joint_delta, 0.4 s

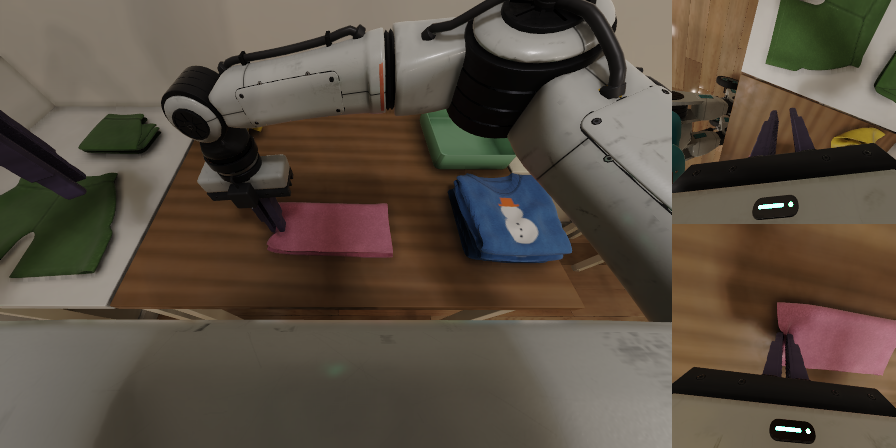R joints 99 -15 -103 73 102 -84 86, 385 124 19, 1 -10 -100, 0 -100 10, 6. L joints 91 79 -63 114 101 -114 -23, 363 391 174, 4 0 -100, 87 50 3, 22. Torso joints 267. Base. Head 0 58. Camera 138 0 421, 53 0 -85, 0 -100 0

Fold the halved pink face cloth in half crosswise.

R497505500502501500496498 L500499500499500500500500 B500500500
